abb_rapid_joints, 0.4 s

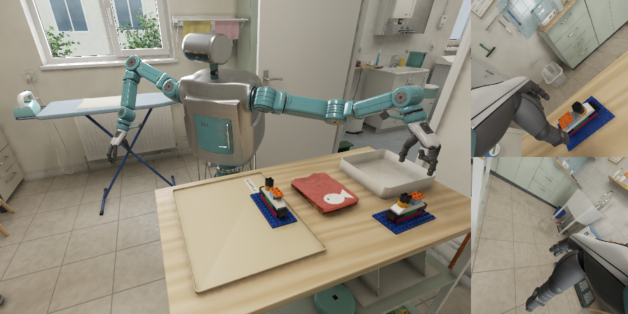R joints 48 117 -85 131 11 -14 82, 322 -467 -4, 0 0 -100, 100 0 0, 96, tips 15 -12 123, 21 106 124, 4 106 125. L joints 138 110 -86 68 65 -82 -3, 271 804 200, 0 0 -100, -70 -72 0, 53, tips 15 0 124, 15 -93 126, 6 -44 74. Torso joints 196. Base. Camera 1133 554 604, -80 -36 -47, -40 92 -1
T_ROB_R: MoveAbsJ [48.3,116.9,-84.6,131.0,10.9,-14.2,81.8], vmax, fine, tool0;
T_ROB_R: g_MoveTo 96.0;
T_ROB_R: Set_thumb [15.0,-12.0,123.1];
T_ROB_R: Set_index [21.2,105.6,124.3];
T_ROB_R: Set_middle [4.0,106.3,125.3];
T_ROB_L: MoveAbsJ [137.8,109.5,-85.8,68.3,65.1,-81.5,-2.7], vmax, fine, tool0;
T_ROB_L: g_MoveTo 53.1;
T_ROB_L: Set_thumb [15.3,-0.2,124.4];
T_ROB_L: Set_index [15.2,-92.9,125.5];
T_ROB_L: Set_middle [6.1,-43.8,73.9];
Set_torso [195.7];
Set_base [0.0,0.0,0.0];

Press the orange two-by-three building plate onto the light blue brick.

Stop;
